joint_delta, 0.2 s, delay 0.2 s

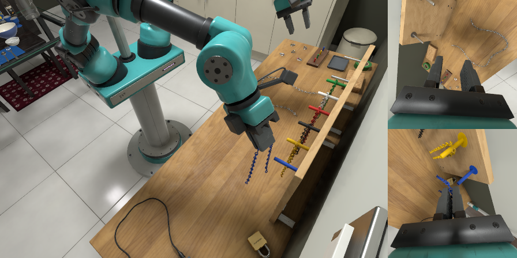R joints -14 50 64 -33 41 -51, 868 -147 1077, 54 6 -84, 83 -21 52, 6. L joints -7 24 103 -49 32 -26, 697 281 1097, 50 5 -86, -78 -40 -48, 36. Camera 988 -419 1472, -50 39 -78, 69 72 -9

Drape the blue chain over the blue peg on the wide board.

R502500497502498492494
